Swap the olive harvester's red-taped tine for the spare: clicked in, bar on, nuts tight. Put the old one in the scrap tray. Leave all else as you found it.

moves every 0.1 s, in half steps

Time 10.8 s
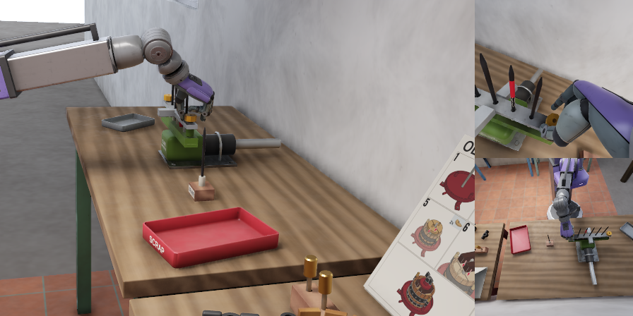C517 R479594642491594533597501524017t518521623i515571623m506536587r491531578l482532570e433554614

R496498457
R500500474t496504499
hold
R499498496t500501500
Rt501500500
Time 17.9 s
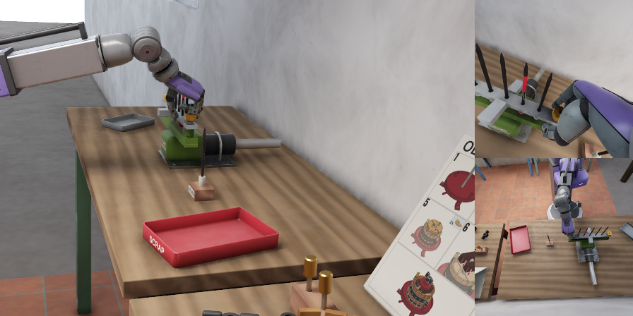C517 R473594644492594533597500524016t515524622i515573623m506536587r491531578l482532570e427554614

R526498516i500494499
R530496488i500498500
R514494464i500501500
R509492451
R511494453
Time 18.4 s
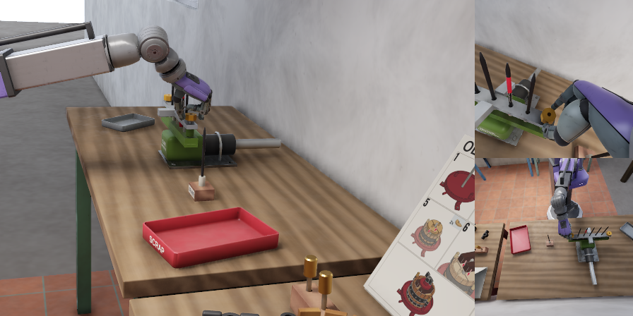C517 R478593638492594533597500524015t515524622i515571623m506536587r491531578l482532570e431553611

R491498466
R468500483
R474500512
R492502537
R489504549
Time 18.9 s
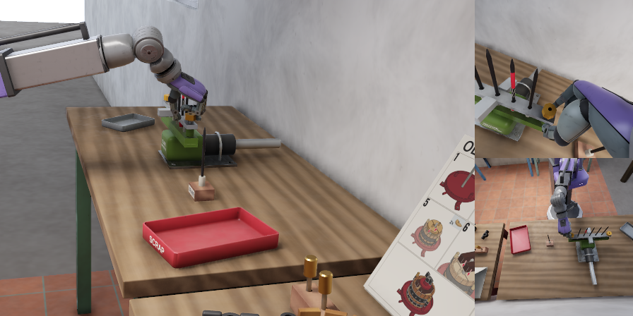C517 R475593640492594533597500523016t515524622i515575623m506536587r491531578l482532570e428553610

R477502547i501496500
R497500534i501494500
R526496516i500494499
R530496488i500499500
R514496464
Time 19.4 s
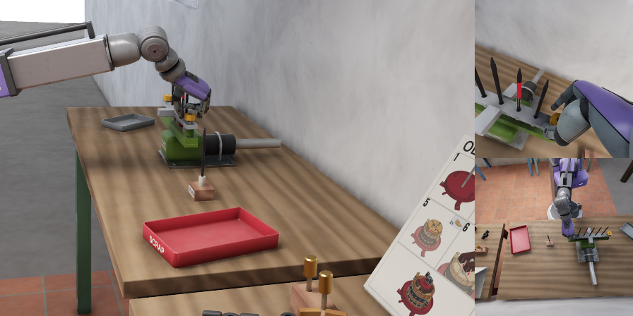C517 R477593644492594533597500524014t515524622i515570623m506536587r491531578l482532570e431553615

R507498456
R508500463
R507500479
hold
hold
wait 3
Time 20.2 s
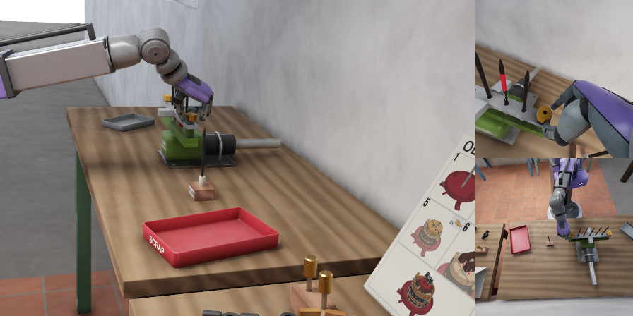C517 R479593638492594533597500524014t515524622i515571623m506536587r491531578l482532570e432553609

hold
R495498505500502500500
R492498511500504500500t500502500i500495500
R492498513500506500500t500506500i500492499
R492498513500506498500
Rt500501500i500498500
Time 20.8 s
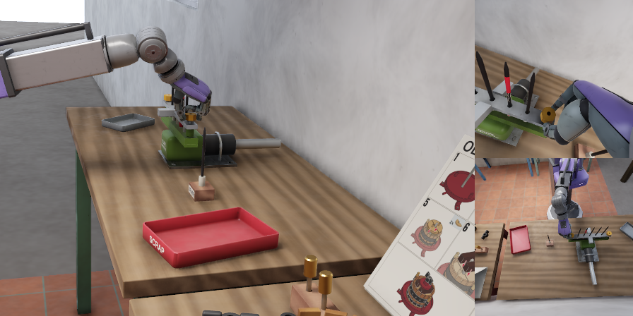C517 R477593640493594533598500520010t514526623i515566623m506536587r491531578l482532570e430553611

R497500506500502500500t502510497i501492499m500499498r500500498l501500499
R497500504t504518494i503482496m500498496r500499496l501499497
Rt505525490i504475493l502499496
Rm501498496r500499496l502499496
Rt505525491i504474492m501498496r500499496l502500496
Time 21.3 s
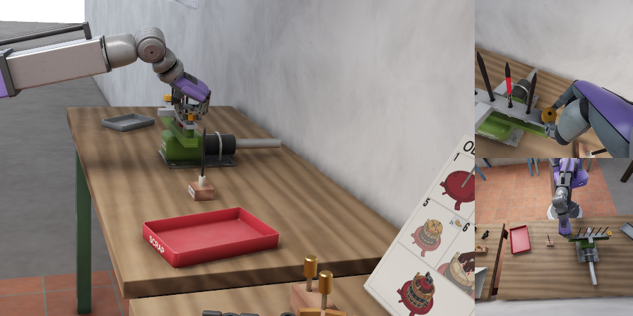C517 R477593640494594533598500519007t513528622i515565623m506534583r491530575l483531566e429554612

Rt506524491m501498496r500499496l501499496
Rm500499496r500499496l501499496
Rm500499496r500499496l501499496
R497498504500498500500m500499496r500499496
R499498504500494500500m500499496r500499496
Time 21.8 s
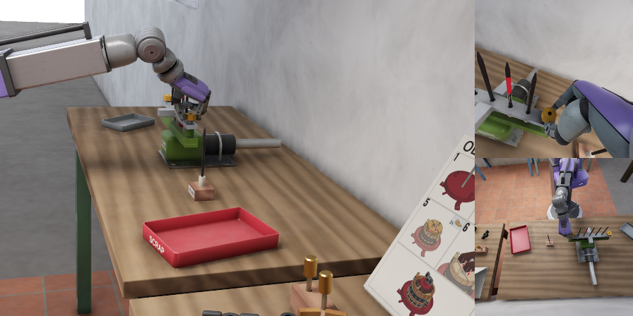C517 R477593640494594533598500519006t513528622i515565623m507532577r492529570l484530560e429553612

R499498504502486500500m500499496r500499496l500501499
R499498504502476500500
R499498504500472500500m500500497r500500496l500501499
R499496504500472500500
R499494504502476500500
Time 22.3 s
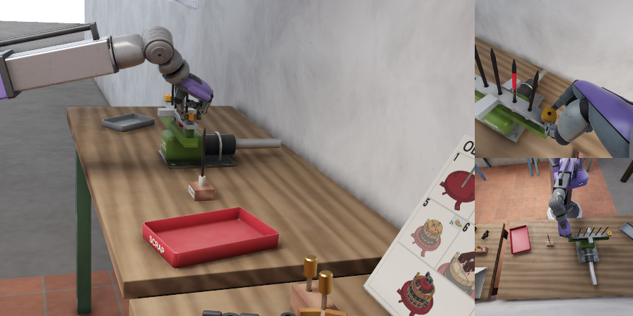C517 R477593640488594531593500537005t513528622i515565623m507532572r492528566l483531557e435553609

R497492504502482500500t506525491m500501498
R497492504500488500500
R498494502500494500500t505521493i504479494m500501498r500501498l500501500
Rt501514496i502486497m500500499l500500499
Rt500511497i502488498r500501497
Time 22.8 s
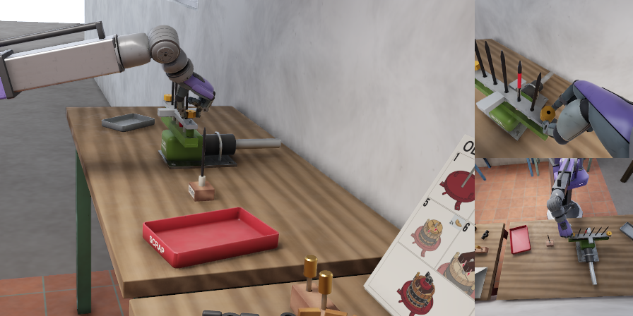C517 R477592641485594530589500546006t517528622i516565623m507533570r492528565l483531557e437552608

Rl501500500
hold
Rt500513496i501489498
hold
hold
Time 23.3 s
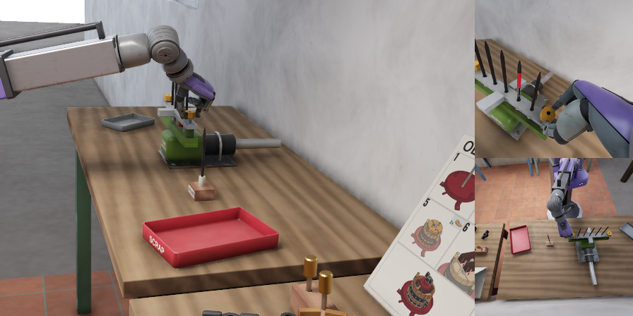C517 R477592640485594530589500546007t517527623i515564623m507532570r492529564l483531556e437552607

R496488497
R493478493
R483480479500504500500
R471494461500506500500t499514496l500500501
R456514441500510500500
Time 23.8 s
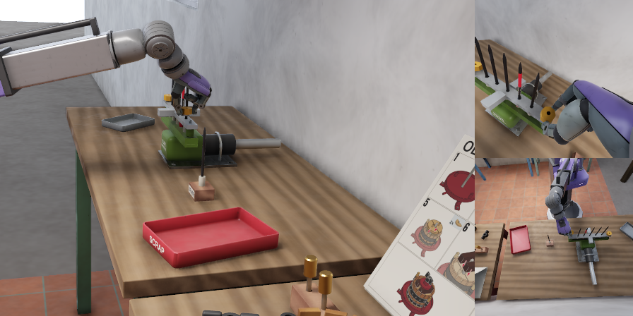C517 R474590637485594531590500544007t517527623i515564623m507532570r492529564l483531556e434550604

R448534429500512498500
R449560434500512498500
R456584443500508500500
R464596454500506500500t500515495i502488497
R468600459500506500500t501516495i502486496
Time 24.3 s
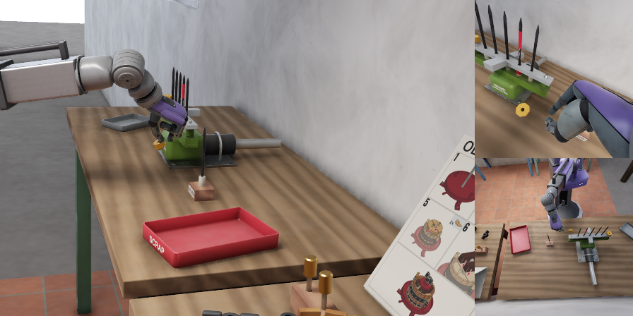C517 R463606621489594533593499536000t516538619i517555621m507532570r492529564l483531556e419565592

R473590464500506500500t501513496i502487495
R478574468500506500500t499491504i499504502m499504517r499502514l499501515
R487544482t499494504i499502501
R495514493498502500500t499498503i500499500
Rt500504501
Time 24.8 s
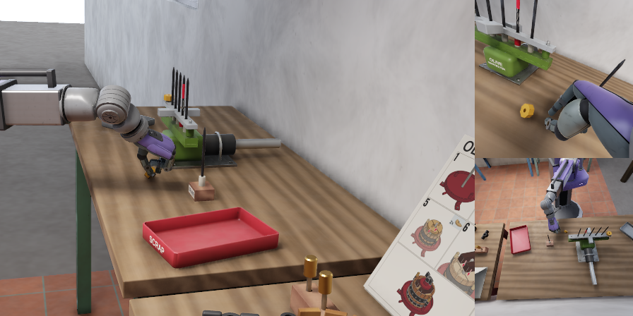C517 R459622615490594534595498532000t515536622i517555621m506535584r491530576l482531569e413579588

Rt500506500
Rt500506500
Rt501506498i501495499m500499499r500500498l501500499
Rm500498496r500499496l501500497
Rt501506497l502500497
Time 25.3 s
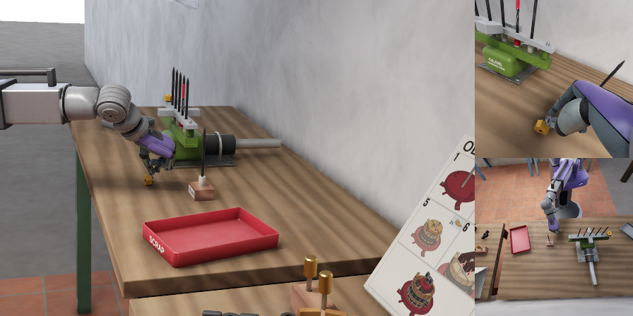C517 R459622615490594533595499532000t515540623i518551620m506536586r491531577l482532569e413578588

R498488500t500506498i500497499m500498496r500499496l501500497
R498472500r500499497l501500498
R498462500502506498500t500501499i500502501r500500498l501500499
R498458498504516499500t500491500i498513503m500500501r500501501l500501502
R494452497507526497500t500483500i498522504m500501502r500501503l500500504
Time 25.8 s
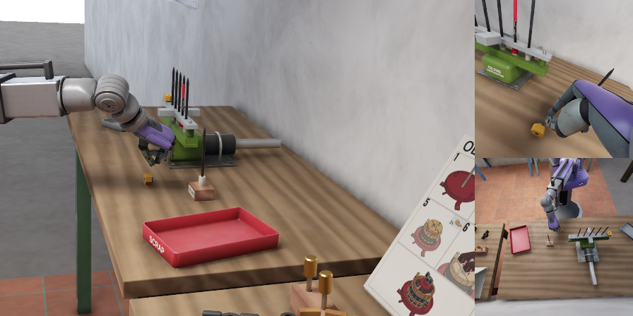C517 R459615615493594535596498527000t515538622i517554621m506535583r492530574l482531566e412573588

R494450499509532495500t500483500i498520502m500501503
R492446499511536496500r500501502l500501503
R492448499511538496500r500500501
R492458499511538496500t500498500m500500501
R494476501511538496500
